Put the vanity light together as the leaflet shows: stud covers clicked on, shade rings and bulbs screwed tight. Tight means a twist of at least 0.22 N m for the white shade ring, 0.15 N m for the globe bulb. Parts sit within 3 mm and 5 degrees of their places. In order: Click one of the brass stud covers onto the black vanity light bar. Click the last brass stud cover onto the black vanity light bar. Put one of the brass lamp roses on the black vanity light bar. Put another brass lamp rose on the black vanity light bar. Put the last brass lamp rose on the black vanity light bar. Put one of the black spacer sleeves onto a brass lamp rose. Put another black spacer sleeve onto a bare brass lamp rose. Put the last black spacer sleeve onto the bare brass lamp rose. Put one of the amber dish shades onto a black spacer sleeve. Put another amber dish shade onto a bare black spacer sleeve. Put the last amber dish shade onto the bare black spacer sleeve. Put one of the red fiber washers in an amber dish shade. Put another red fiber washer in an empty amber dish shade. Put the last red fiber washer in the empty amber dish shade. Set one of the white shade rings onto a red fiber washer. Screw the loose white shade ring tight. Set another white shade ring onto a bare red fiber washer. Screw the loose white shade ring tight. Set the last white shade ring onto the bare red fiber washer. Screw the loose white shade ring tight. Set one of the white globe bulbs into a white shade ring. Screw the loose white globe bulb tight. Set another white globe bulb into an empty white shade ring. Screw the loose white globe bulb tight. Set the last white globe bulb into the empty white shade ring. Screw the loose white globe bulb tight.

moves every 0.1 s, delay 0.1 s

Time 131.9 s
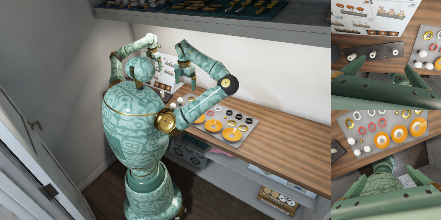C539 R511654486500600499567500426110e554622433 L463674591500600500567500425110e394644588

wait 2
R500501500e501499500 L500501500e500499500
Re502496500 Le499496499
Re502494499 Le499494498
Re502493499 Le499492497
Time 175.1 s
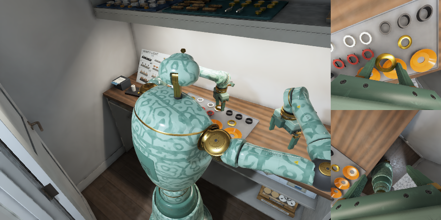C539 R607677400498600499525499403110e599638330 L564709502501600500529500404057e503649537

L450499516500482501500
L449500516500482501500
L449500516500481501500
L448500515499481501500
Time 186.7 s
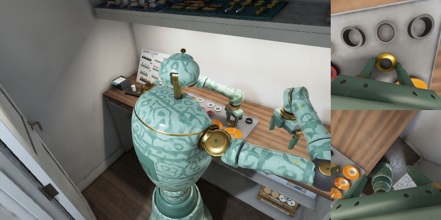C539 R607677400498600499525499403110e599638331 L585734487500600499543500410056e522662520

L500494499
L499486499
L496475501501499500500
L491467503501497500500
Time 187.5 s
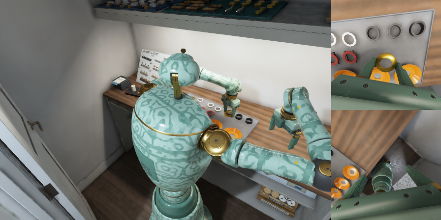C539 R607677400498600499525499403110e599638330 L578716493500600500547500412056e516651527

L457482513499495501500
L454486513500496501500
L451490514500496501500
L449493515499495501500
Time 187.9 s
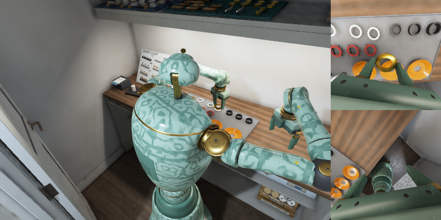C539 R607677400498600499525499403110e599638330 L563708504501600500553500415056e501644538

L447496515499494501500
L447498516500494501500
L446499516500494501500
L446500516499495500500
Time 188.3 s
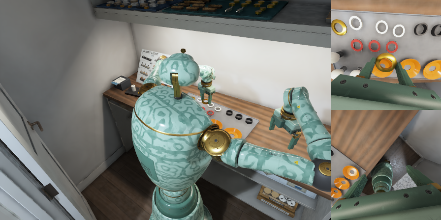C539 R607677400498600499525499403110e599638330 L547707517500600500559500419056e481643546

L445501515499494500500
L445501515500494501500
L445500514500494501500
L446500514499494501500
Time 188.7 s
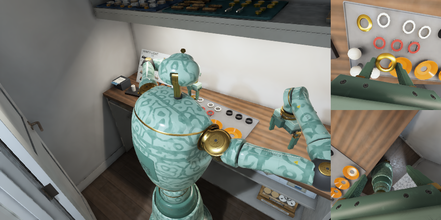C539 R607677400498600499525499403110e599638330 L528707531501600500565499424056e457645549

L446500514499494500500
L445500514500494500500
L445501514500494501500
L445501513500494501500
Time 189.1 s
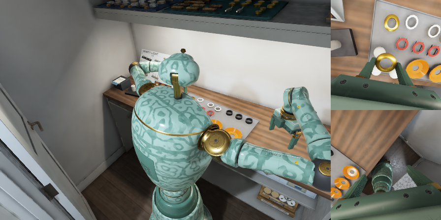C539 R607677400498600499525499403110e599638330 L505707546501600499573499431056e435648544

L445501513500494500500
L445500513500494500500
L445500513500494501500
L446500512500494501500
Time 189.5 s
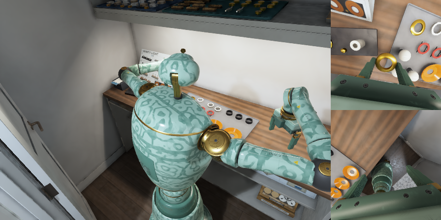C539 R607677400498600499525499403110e599638330 L485707560501600499578499438056e418651536

L446500512500494500500
L445501512501494500500
L445501512501494501500e490505482
L445500512500495501500e493505486
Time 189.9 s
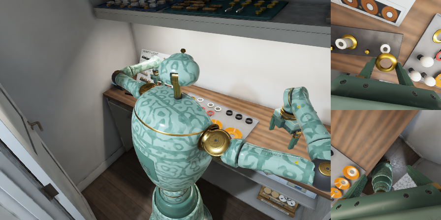C539 R607677400498600499525499403110e599638330 L465707572500600499584499445056e409652528

L445500512500495500500e495504490
L445500512501495500500e496503493
L445500511501495501500e498503497
L446500511501495501500e500501502
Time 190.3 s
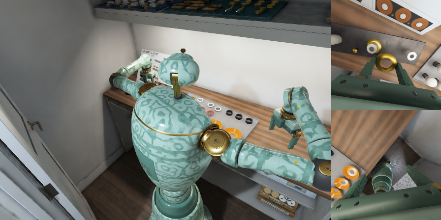C539 R607677400498600499525499403110e599638330 L444707585501600499587499451056e405654524

L450500511500496501500e502500505
L456500510500497501500e504499508
L468500507501497501500e503499507
L481499505e502499505
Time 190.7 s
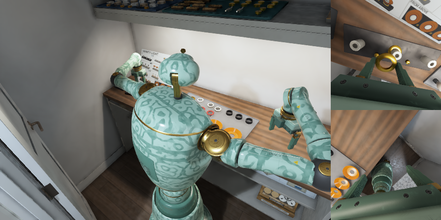C539 R607677400498600499525499403110e599638330 L426707596501600499590499457056e406654526

L491499502e501499503
L497499501500500501500e501500501
L500499500
hold
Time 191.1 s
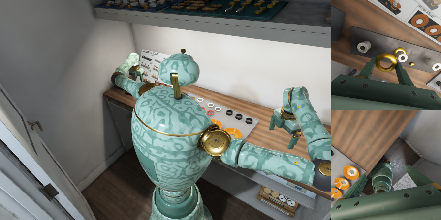C539 R607677400498600499525499403110e599638331 L423707598500600500591500458056e407654527

B500501500
B502508503
B504521508
B505533512
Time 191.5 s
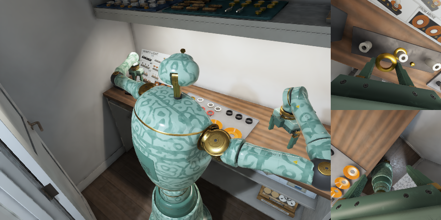C539 R606677402498600499525500403110e598638332 L422706599499600500591501458056e406654528

B506536513
B506531511
B504520507
hold
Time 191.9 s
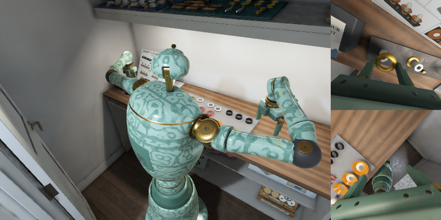C539 R599676420498600498528499404110e595638349 L408708610500600499592500461056e396654537

hold
hold
hold
hold
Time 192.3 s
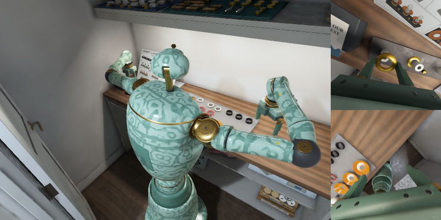C539 R599677420498600498529499404110e594638351 L408707610500600500592500461056e395654539

hold
hold
hold
hold
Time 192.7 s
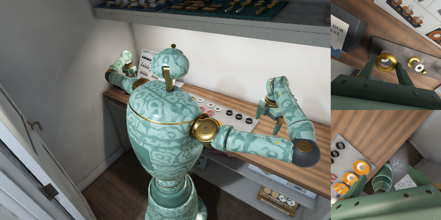C539 R599677420498600498529499404110e594638351 L408707610500600500592500461056e395654539

L499506498
L498511496
L498514496
L498514497
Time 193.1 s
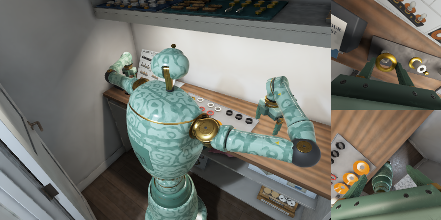C539 R599677420498600498529499404110e594638351 L407710609500600500592500461056e394654538

L499511498
L500505499
L500501500
hold
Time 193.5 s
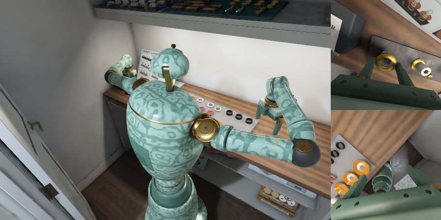C539 R599677420498600498529499404110e594638351 L407714609500600500592500461056e394655538

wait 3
L500503499
L500508499
L500511500
L500513500
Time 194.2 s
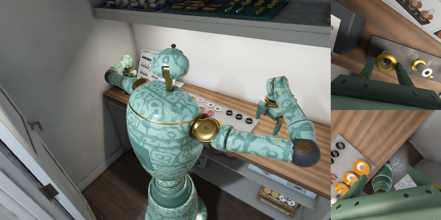C539 R599677420498600498529499404110e594638351 L407716609500600500592500461056e394655538

L499519500
L499524499
L500522499
L501516500501499500500
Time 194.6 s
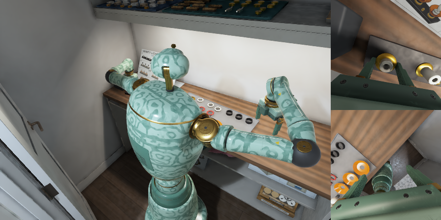C539 R599677420498600498529499404110e594638351 L406724609500600499592500461056e395655539

L500509500
hold
L500500500
L500500500
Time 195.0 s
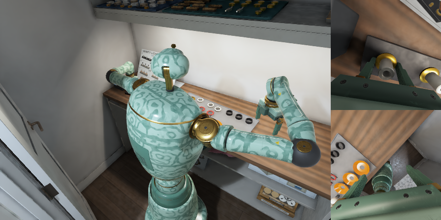C539 R599677420498600498529499404110e594638351 L407729609500600500592500462056e396655540

hold
hold
L500499499500500500511
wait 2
L500500500
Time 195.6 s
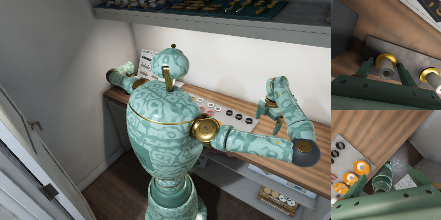C539 R599677420498600498529499404110e594638351 L407729609500600500592500462067e395655539

L500499500
L500494500
L500486500
L499476499e498502495
L501468499500501500500e496502494
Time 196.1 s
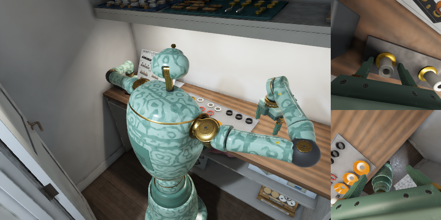C539 R599677420498600498529499404110e594638351 L407726609500600500592500462067e395655539

L507468500500502500500
L515473499499504500503
L530482498499506500500
L543489498499507500500
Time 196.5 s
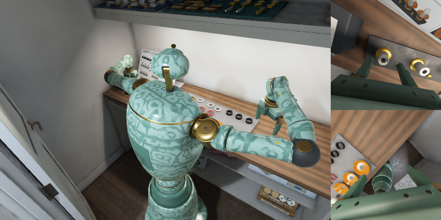C539 R599677420498600498529499404110e594638351 L409713608500600500591500459069e393655537

L551494497500508500500
L555497497500509500500e502499506
L556499497499509499500e504500510
L557500498499509499500e507499515
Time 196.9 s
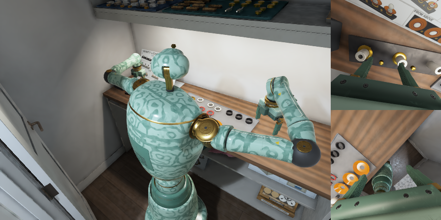C539 R599677420498600498529499404110e594638351 L429710601499600501586501449070e393654537

L557500498500510499500
L557500497500511500500
L556499497499510500500
L556499497499510499500
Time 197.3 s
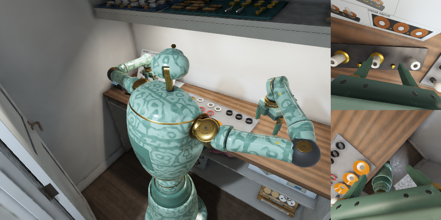C539 R599677420498600498529499404110e594638351 L452711593499600501578501437070e399653543

L556499497500511499500
L556499497500511500500
L556499498500510500500
L555500498500510499500e529493530
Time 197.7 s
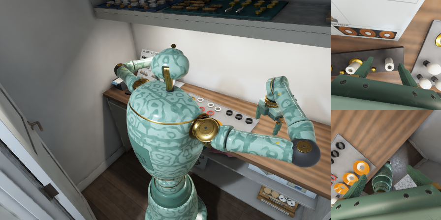C539 R599677420498600498529499404110e594638351 L474711585499600500567500426070e410651552

L555502498500510499500
L555501498500510500500
L555504498500510500500
L555507498501510499500
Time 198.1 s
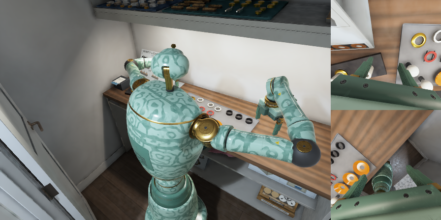C539 R599677420498600498529499404110e594638351 L497711577499600500555500417070e427648560

L553511498501509499500
L551515498500508499500
L543521500500507499500
L533526500501507500500
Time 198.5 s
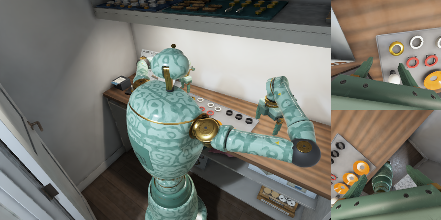C539 R599677420498600498529499404110e594638351 L519716569500600500544500410070e448649563

L518523500501505500500
L507517500
L500510500
L499505500
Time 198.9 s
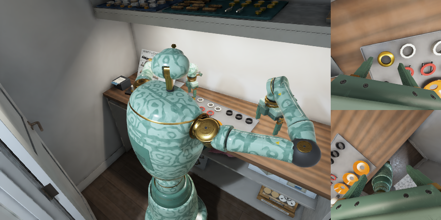C539 R599677420498600498529499404110e594638351 L529726566499600500537500407070e458654563

hold
hold
hold
hold
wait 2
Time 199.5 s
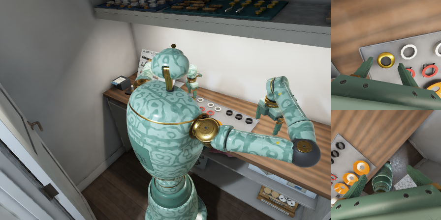C539 R599677420498600498529499404110e594638351 L528727566500600500537500407070e458655563

hold
L499500500
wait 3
L498505498500500500497
L497511496500500500497
L497515496
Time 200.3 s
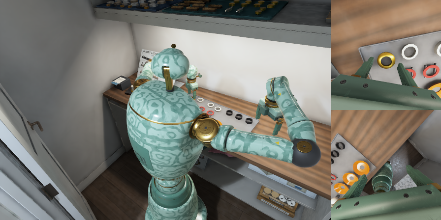C539 R599677420498600498529499404110e594638351 L528729566500600500537500407067e457655563

L498514497
L499510499
L500504500
L500501500
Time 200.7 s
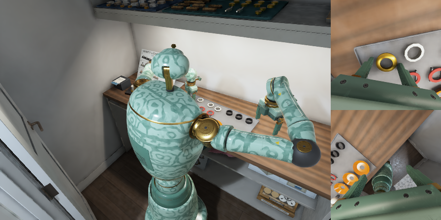C539 R599677420498600498529499404110e594638351 L527734565500600500537500407067e457658563

hold
L499500499500500500484
hold
L500499500
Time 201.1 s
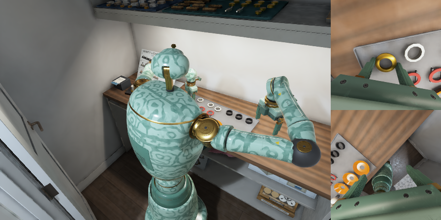C539 R599677420498600498529499404110e594638351 L527734565500600500537500407057e457658563

L500499500
L500499500500500500493
L500499500500500500504
hold
L500500499
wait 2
L499499500
hold
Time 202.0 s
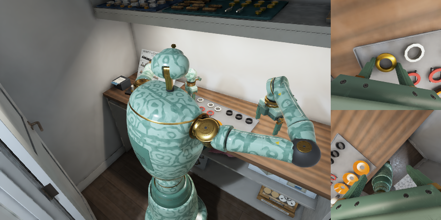C539 R599677420498600498529499404110e594638351 L527734565500600500537500407057e457658563

hold
hold
L500494499
L500486499
L498475499500498500500e496485500
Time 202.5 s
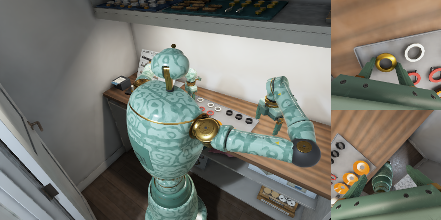C539 R599677420498600498529499404110e594638351 L527734565500600500537500407057e457658563

L495468499500495500500
L488464498500492500500
L479465497499491500500
L469470496499490500500
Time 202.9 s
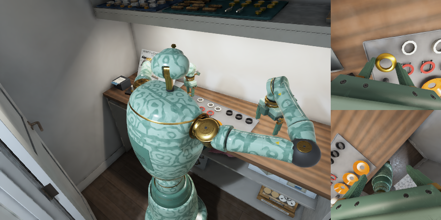C539 R600677420498600498529499404110e594638351 L524721566500600500543500410057e453651563

L461476494499488500500
L454484493499487500500
L450491493500487501500
L448496493499487501500
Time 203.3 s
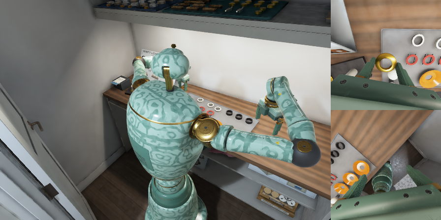C539 R599677420498600498529499404110e594638351 L512711568501600500556499417057e436647562

L446499493499486500500
L446501493499486500500
L446502493500487501500
L451504494500489501500
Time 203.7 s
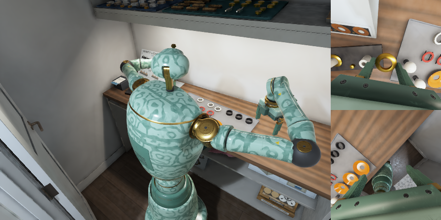C539 R599677420498600498529499404110e594638351 L489709572501600500571499430057e416649555

L459507495500491500500
L473510496499494500500
L487511498500496501500
L496508500
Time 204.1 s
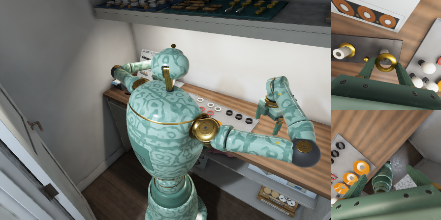C539 R599677420498600498529499404110e594638351 L469712576501600499581499442057e403652546

L499504500
hold
hold
hold
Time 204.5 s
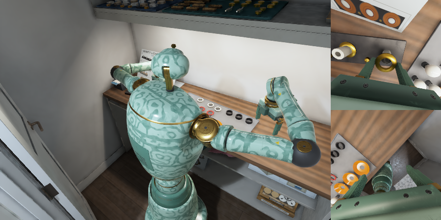C539 R599677420498600498529499404110e594638351 L468714576500600500582500443057e403652546

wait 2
L501500501
L503501503
hold
L501501501
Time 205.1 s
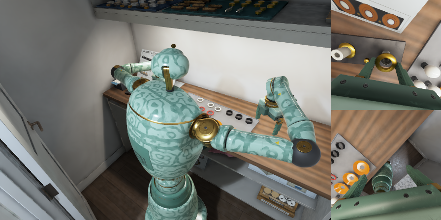C539 R599677420498600498529499404110e594638351 L469715577500600500582500443057e403652547

hold
hold
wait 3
L500503500
L500508500
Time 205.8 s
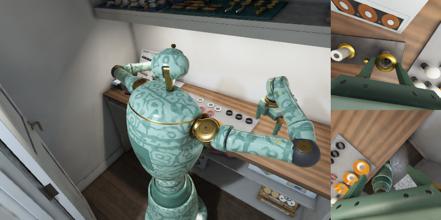C539 R599677420498600498529499404110e594638351 L470715577500600500582500443057e404652547

L500511500
L499514500
L500520499
L500523499
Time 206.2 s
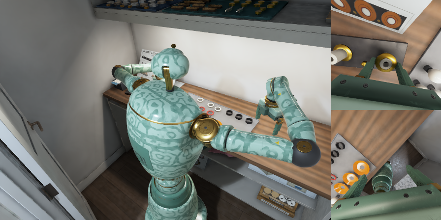C539 R599677420498600498529499404110e594638351 L470721577500600500582500443057e404652547

L499520500
L499514500
L500508500
hold
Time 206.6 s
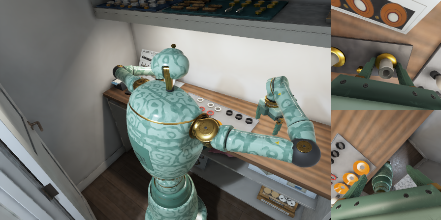C539 R599677420498600498529499404110e594638351 L469729577500600500582500443057e406653548

L500501499
hold
hold
hold
L500499500500500500510
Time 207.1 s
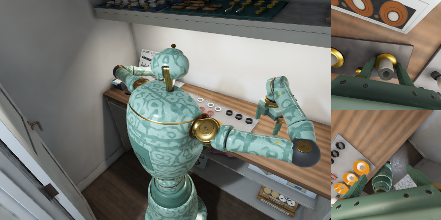C539 R599677420498600498529499404110e594638351 L470730577500600500582500443057e406653549

hold
hold
hold
L500497500
L500491500
